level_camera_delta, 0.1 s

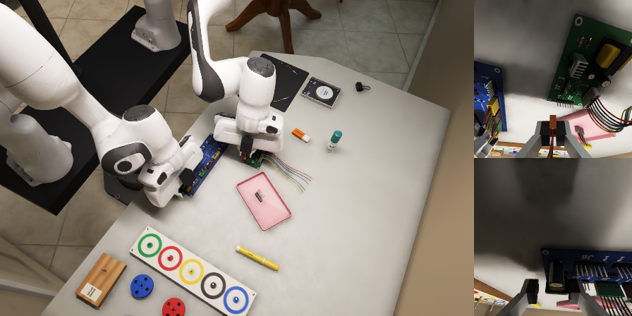R -117 836 370, 30 92 -24, 51 6 86, 34. L 59 808 475, -7 95 -30, 98 1 -20, 7. Camera 859, 3 87 49, 100 -4 0

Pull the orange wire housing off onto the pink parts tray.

R500484499 L516498473500482499493
